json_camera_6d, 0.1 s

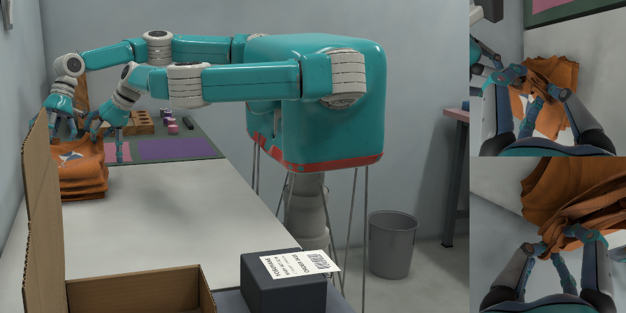R -496 -41 1386, -18 97 -18, 21 -14 -97, 1, tips 0 -6 124, 40 0 123, 0 9 122, -40 0 123. L -374 -46 1408, -58 73 37, 48 -6 88, 1, tips 0 6 126, 48 0 123, 0 -9 122, -94 0 111. Base. Camera 484, 0 -96 -28
{"right": {"position": [-0.496, -0.041, 1.386], "rotation": [0.961, 0.212, 0.179, 0.211, -0.142, -0.967], "gripper": 0.001, "thumb": [0.000, -0.006, 0.124], "index": [0.040, 0.000, 0.123], "middle": [0.000, 0.009, 0.122], "ring": [-0.040, 0.000, 0.123]}, "left": {"position": [-0.374, -0.046, 1.408], "rotation": [-0.662, -0.680, 0.315, 0.480, -0.062, 0.875], "gripper": 0.001, "thumb": [0.000, 0.006, 0.126], "index": [0.048, 0.000, 0.123], "middle": [0.000, -0.009, 0.122], "ring": [-0.094, 0.000, 0.111]}, "base": [0.000, 0.000, 0.000]}

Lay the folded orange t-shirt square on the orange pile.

{"right": {"position": [-0.498, -0.032, 1.395], "rotation": [0.963, 0.206, 0.172, 0.207, -0.161, -0.965], "gripper": 0.000, "thumb": [0.000, 0.001, 0.120], "index": [0.039, 0.000, 0.123], "middle": [0.000, -0.001, 0.116], "ring": [-0.039, 0.000, 0.123]}, "left": {"position": [-0.376, -0.036, 1.417], "rotation": [-0.648, -0.695, 0.311, 0.484, -0.061, 0.873], "gripper": 0.000, "thumb": [0.000, -0.004, 0.120], "index": [0.048, 0.000, 0.123], "middle": [0.000, 0.002, 0.117], "ring": [-0.096, 0.000, 0.109]}, "base": [0.000, 0.000, 0.000]}
